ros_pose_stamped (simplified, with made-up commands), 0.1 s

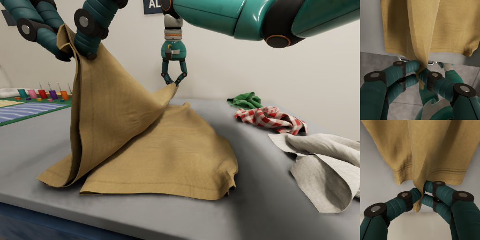R 676 -158 871, 24 -7 -97, 41 91 4, 0, tips 0 -6 143, 12 7 145, -12 7 145. L 339 24 946, 0 0 -100, -39 -92 1, 0, tips 0 5 142, 12 -9 145, -12 -9 145. Base. Head -17 23. Camera 181 -28 923, 88 -27 -39, -30 -96 0
right_pose: {position: {x: 0.6764, y: -0.1583, z: 0.8711}, orientation: {x: 0.210, y: 0.969, z: -0.009, w: 0.126}}
right_gripper: {position: 0.0000}
right_thumb: {thumb_x: 0.0000, thumb_y: -0.0057, thumb_z: 0.1426}
right_index: {index_x: 0.0115, index_y: 0.0069, index_z: 0.1454}
right_middle: {middle_x: -0.0115, middle_y: 0.0073, middle_z: 0.1453}
left_pose: {position: {x: 0.3392, y: 0.0242, z: 0.9456}, orientation: {x: 0.980, y: -0.198, z: -0.002, w: 0.002}}
left_gripper: {position: 0.0000}
left_thumb: {thumb_x: 0.0000, thumb_y: 0.0053, thumb_z: 0.1419}
left_index: {index_x: 0.0115, index_y: -0.0085, index_z: 0.1449}
left_middle: {middle_x: -0.0115, middle_y: -0.0091, middle_z: 0.1452}
base: {forward: 0.0000, left: 0.0000, turn_left: 0.000}
head: {pan: -0.301, tilt: 0.400}

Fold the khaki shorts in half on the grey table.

right_pose: {position: {x: 0.6768, y: -0.1577, z: 0.8712}, orientation: {x: 0.210, y: 0.969, z: -0.009, w: 0.126}}
right_thumb: {thumb_x: 0.0000, thumb_y: 0.0003, thumb_z: 0.1396}
right_index: {index_x: 0.0115, index_y: 0.0009, index_z: 0.1430}
right_middle: {middle_x: -0.0115, middle_y: 0.0014, middle_z: 0.1430}
left_pose: {position: {x: 0.3395, y: 0.0248, z: 0.9456}, orientation: {x: 0.980, y: -0.198, z: -0.002, w: 0.003}}
left_thumb: {thumb_x: 0.0000, thumb_y: -0.0134, thumb_z: 0.1310}
left_index: {index_x: 0.0115, index_y: 0.0083, index_z: 0.1367}
left_middle: {middle_x: -0.0115, middle_y: 0.0076, middle_z: 0.1368}
base: {forward: -0.0030, left: -0.0068, turn_left: 0.004}
